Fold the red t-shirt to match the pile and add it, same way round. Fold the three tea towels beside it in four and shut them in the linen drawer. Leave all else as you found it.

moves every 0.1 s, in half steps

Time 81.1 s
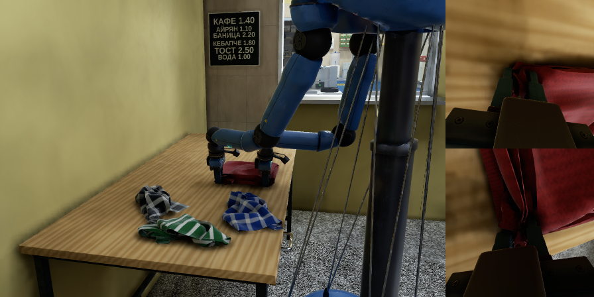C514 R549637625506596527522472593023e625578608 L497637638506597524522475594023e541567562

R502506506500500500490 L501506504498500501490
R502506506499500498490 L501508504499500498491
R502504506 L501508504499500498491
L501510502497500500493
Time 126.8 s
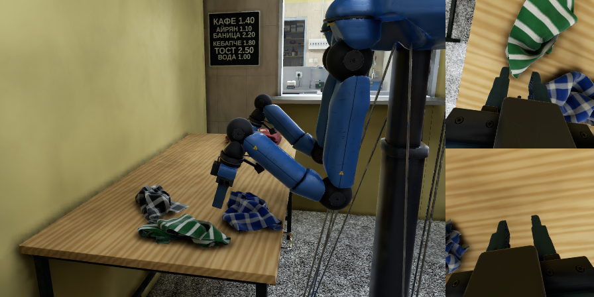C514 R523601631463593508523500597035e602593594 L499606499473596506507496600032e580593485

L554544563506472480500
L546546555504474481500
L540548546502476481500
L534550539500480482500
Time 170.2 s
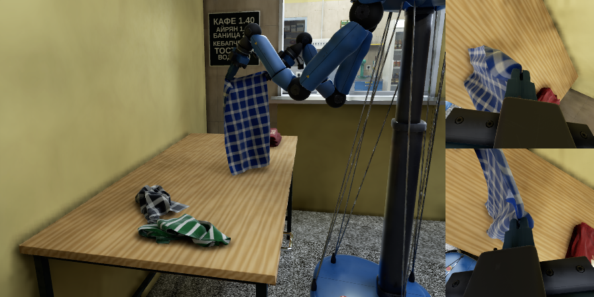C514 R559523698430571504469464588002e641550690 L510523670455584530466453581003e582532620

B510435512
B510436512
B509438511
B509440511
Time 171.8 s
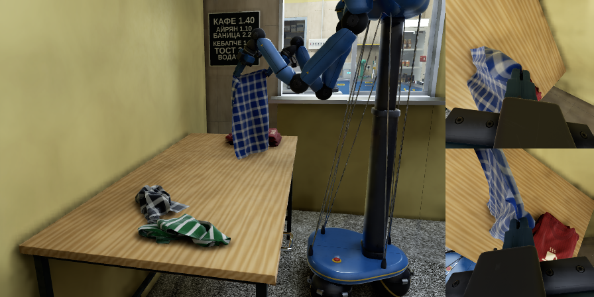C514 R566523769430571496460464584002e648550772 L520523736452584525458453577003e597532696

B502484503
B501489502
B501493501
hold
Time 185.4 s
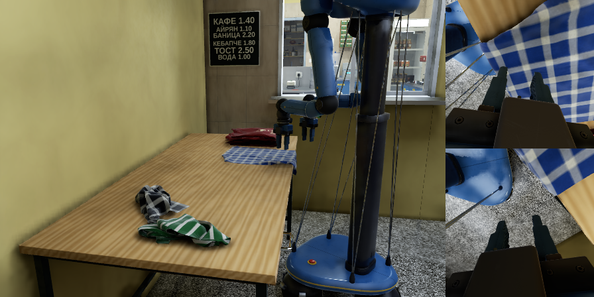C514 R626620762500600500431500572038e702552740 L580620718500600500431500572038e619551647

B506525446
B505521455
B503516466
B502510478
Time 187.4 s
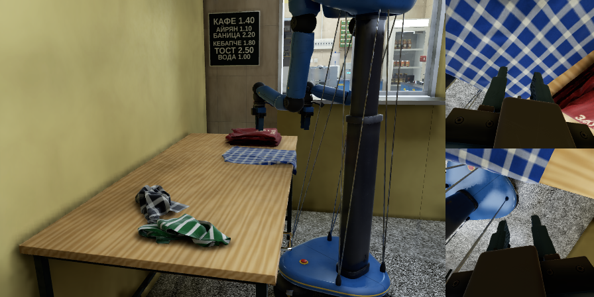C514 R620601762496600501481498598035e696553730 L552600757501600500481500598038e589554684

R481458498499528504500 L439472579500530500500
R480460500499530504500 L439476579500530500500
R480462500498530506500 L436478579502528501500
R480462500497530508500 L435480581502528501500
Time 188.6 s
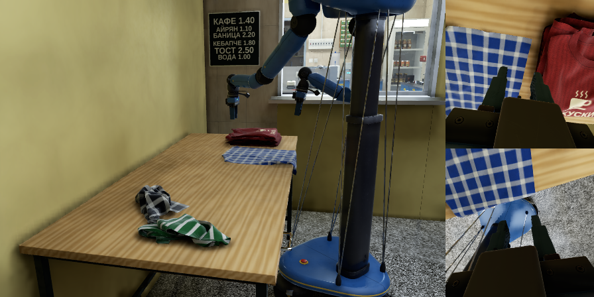C514 R609581762485599504534502594035e687554734 L518592799501600499534500594038e559523731

hold
R501500498
hold
hold
hold
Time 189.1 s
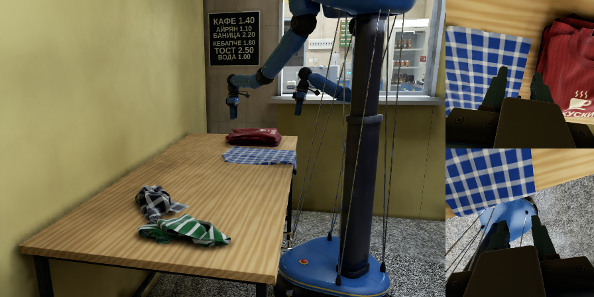C514 R609582762485599504534502594035e687554734 L518592799501600500534500594038e559523731

L502500501
hold
hold
hold
R500502500 L500502500
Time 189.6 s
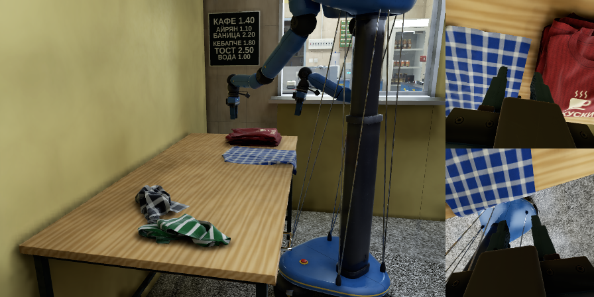C514 R609582761485599504534502594035e687554734 L519592799501600500533500594038e559523731

R500512500e503512500 L500512500e501512498
R500524500e501526498 L500524500e501528498
R500534500e500538500 L500534500e501540498
R500544500e503542500 L500544500e500542500
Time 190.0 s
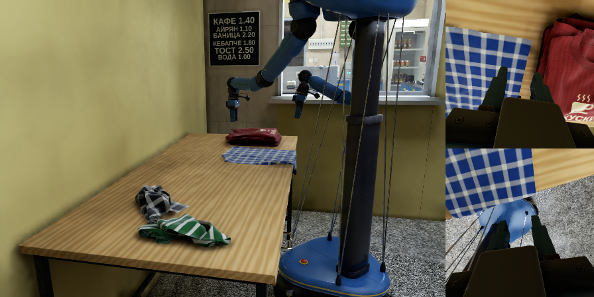C514 R609587761485599504534502594035e687559734 L519597799500600500533500594038e559528731

R500554500e506542499 L500554500e499542502
R500550500e504542498 L500550500e500540500
R500542500e503540500 L500542500e500542500
R500538500e500540500 L500538500e501542498
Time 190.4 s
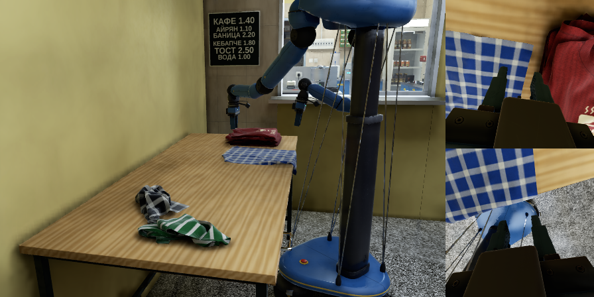C514 R609598762485599504534502594035e688569734 L519608799501600500533500594038e559537732

R500538500e500540500 L500538500e500542500
R500540500e501540498 L500540500e500542500
R500540500e503540500 L500540500e500542500
R501538498e501540498 L500540500e501542498
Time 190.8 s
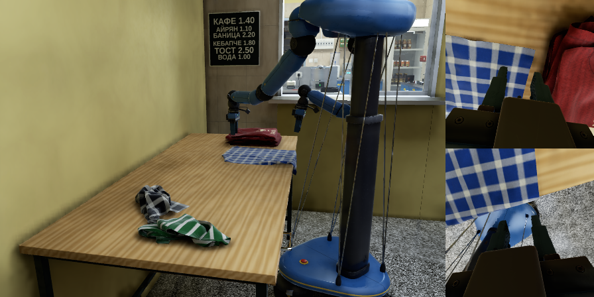C514 R609607762485599504534502594035e688578734 L519617799500600500533500594038e559546732

R501538498e501540498 L500540500e501542498
R500540500e500540500 L500538500e501542498
R500540500e500540500 L500538500e501542498
R500538500e500540500 L500538500e501542498
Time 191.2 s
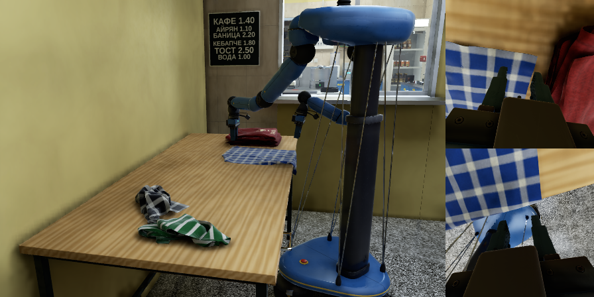C514 R609616762485599504534502594035e688587734 L518626799500600500533500594038e559555731

R500534500e500540500 L500536500e501542498
R500526500e496540502 L500526500e501542498
R500514500e497524500 L500514500e501528498
hold
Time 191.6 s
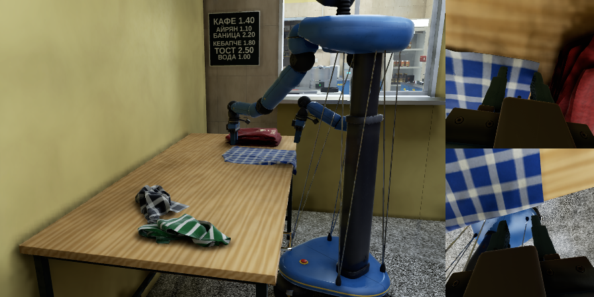C514 R609622762485599504534502594035e687595734 L518632799501600500533500594038e559564731

hold
L501500498
hold
hold
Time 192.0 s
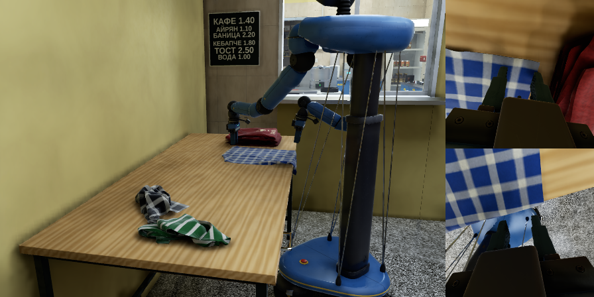C514 R609622762485599504534502594035e687594734 L519632799501600500533500594038e559563731

L499512504
L498522509
L500522510500500503500
L500520507
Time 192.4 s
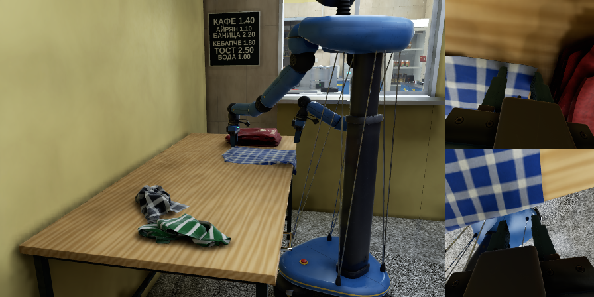C514 R609622762485599504534502594035e687594734 L518636801500600500533500594038e558561733

L500518503
L500514500
L500508500
L500506497500500500497
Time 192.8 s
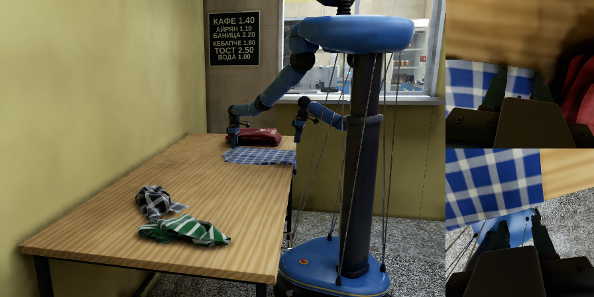C514 R609622761485599504534502594035e687594734 L518638801499600500533500594038e558559735

hold
hold
hold
hold
L501506498498500499497
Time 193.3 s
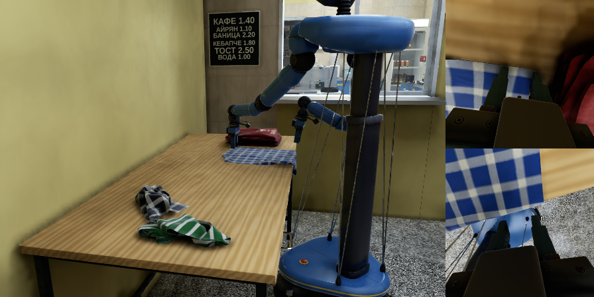C514 R609622761485599504534502594035e687594734 L518638801499600500533500594035e558559735

hold
L500506497500500500497
hold
L500506497500500500497
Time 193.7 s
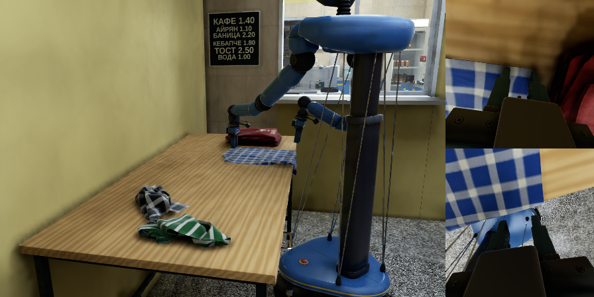C514 R609622762485599504534502594035e687594734 L518638801499600500533500594030e558559735

hold
L501506498498500499497
hold
L501506498500500500497
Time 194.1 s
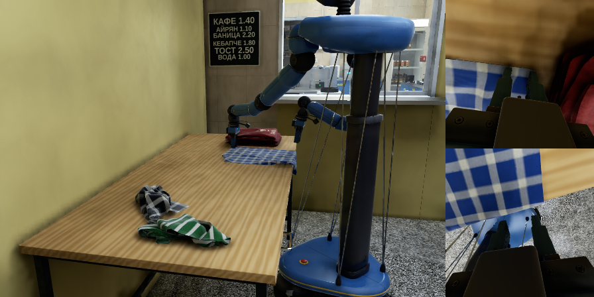C514 R609622761485599504534502594035e687594734 L518638801500600500533500594025e557558735

hold
L501506496500500500497
hold
L501506498498500499497
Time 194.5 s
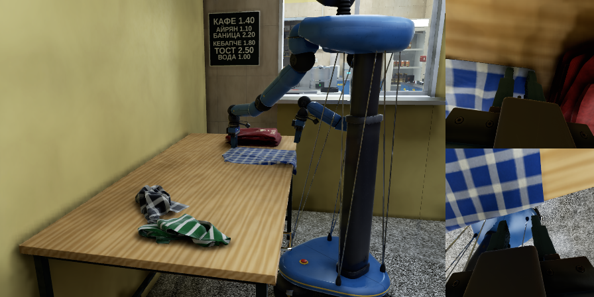C514 R609622761485599504534502594035e687594734 L518638801499600501533500594020e558559734

hold
L500506497500500500497
hold
L501506496498500499497
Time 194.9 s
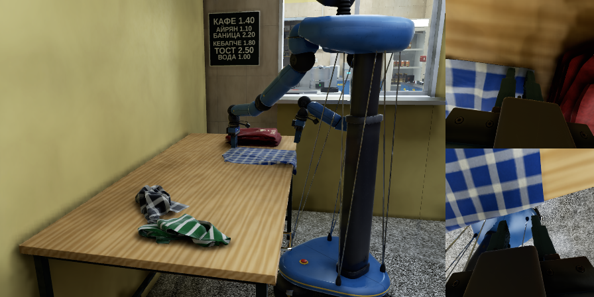C514 R609622762485599504534502594035e687594734 L518638801499600500533500594016e558559735

hold
L501506498500500500497
hold
L501506496500500500497
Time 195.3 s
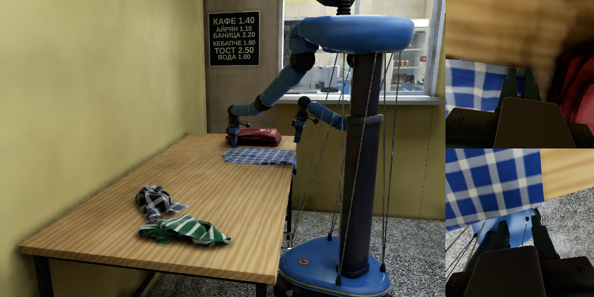C514 R609622761485599504534502594035e687594734 L518638801499600500533500594011e558559735

hold
L500506497498500499497
hold
hold
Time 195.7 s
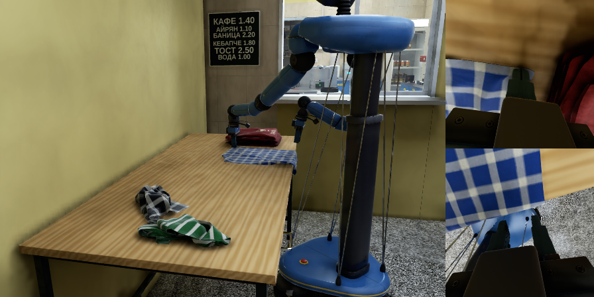C514 R609622762485599504534502594035e687594734 L518638801500600500533500594001e557558735

hold
hold
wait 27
L498496496
L496484495
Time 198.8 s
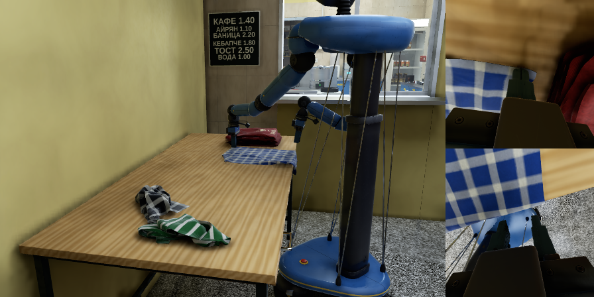C514 R609622762485599504534502594035e687594734 L518637801500600500533500594000e557559735

L495476496
L496476499
L498484499
hold
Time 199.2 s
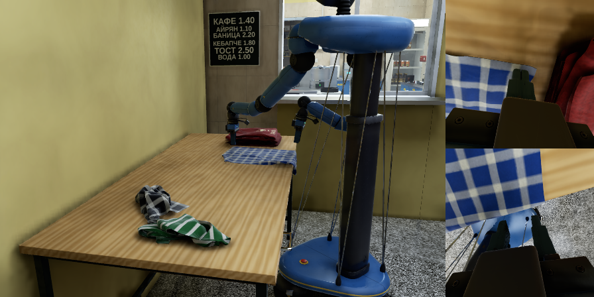C514 R609622762485599504534502594035e687594734 L517633801500600500533500594000e558560733

hold
hold
L502500501500500500540
L502502501500500500540
L504506501499500502540
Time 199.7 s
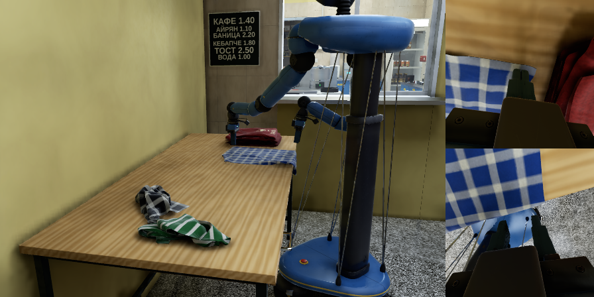C514 R609622762485599504534502594035e687594734 L517634801500600500533500594000e558560733

L506508499499500502540
L506510499500500500540
L504512498500500500535
L501514498
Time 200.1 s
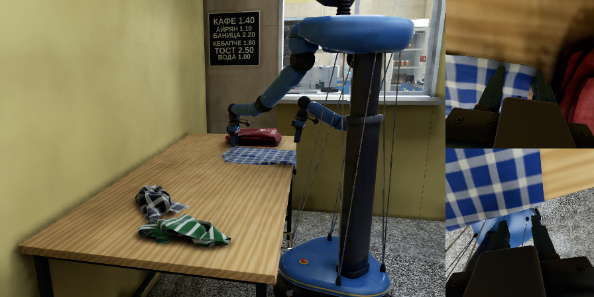C514 R609622762485599504534502594035e687594734 L519636801499600499533501594050e558561734

L500514500
L500510500
L500506500
L500504500
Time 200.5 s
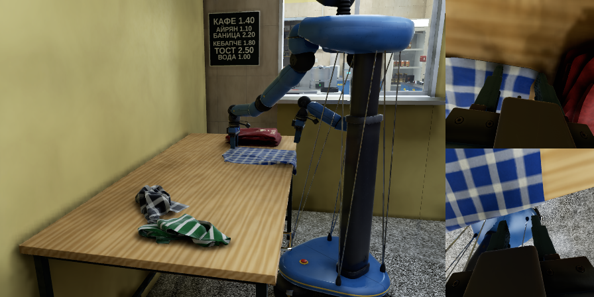C514 R609622761485599504534502594035e687594734 L518638801499600499533501594050e558560734

hold
hold
L500504500500500500497
hold
hold
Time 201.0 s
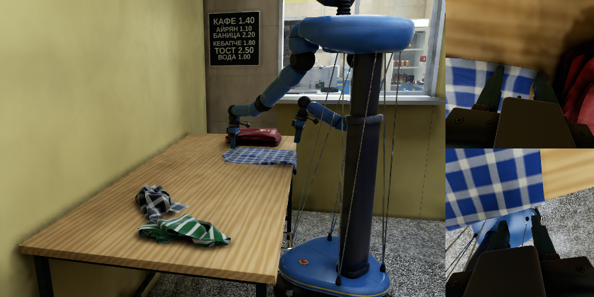C514 R609622761485599504534502594035e687594734 L518638801499600500533500594047e558560734

L501504498498500499497
hold
L500504497498500499497
hold
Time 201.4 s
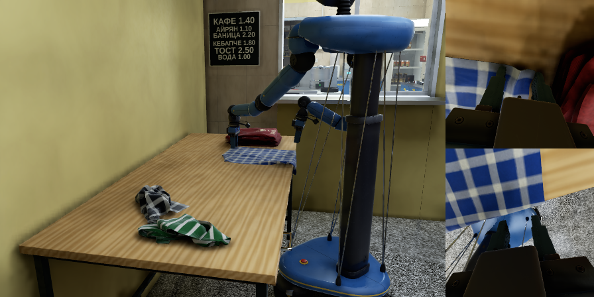C514 R609622762485599504534502594035e687594734 L518638801500600499533501594041e558559735

L501504498500500500497
hold
L500504497500500500497
hold
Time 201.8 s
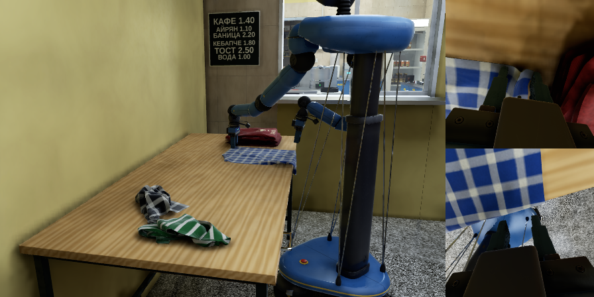C514 R609622761485599504534502594035e687594734 L518638801499600500533500594036e558559734

hold
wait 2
L501504498498500499497
hold
L501504498500500500497
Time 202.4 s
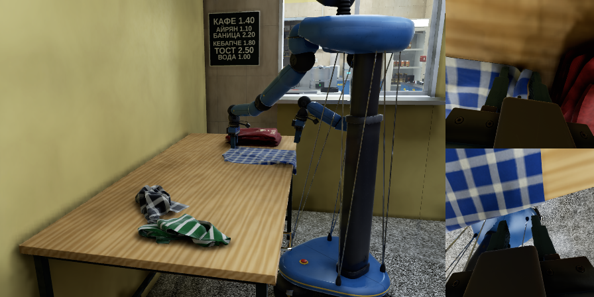C514 R609622761485599504534502594035e687594734 L518638801500600499533501594033e558559735

hold
L502504497498500499497
hold
L501504498500500500497
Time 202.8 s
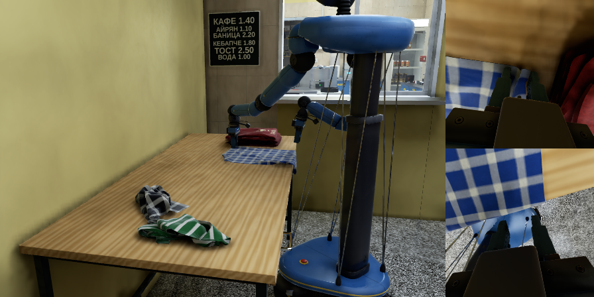C514 R609622761485599504534502594035e687594734 L518638801500600499533501594027e558559735

hold
L500504497500500500497
hold
L501504498498500499497
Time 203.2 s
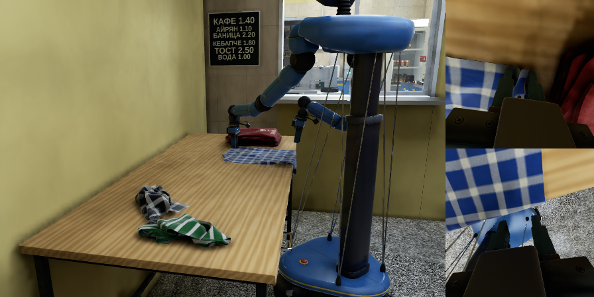C514 R609622761485599504534502594035e687594734 L518638801499600500533500594022e558559734

hold
L501504498500500500497
hold
L500504497498500499497
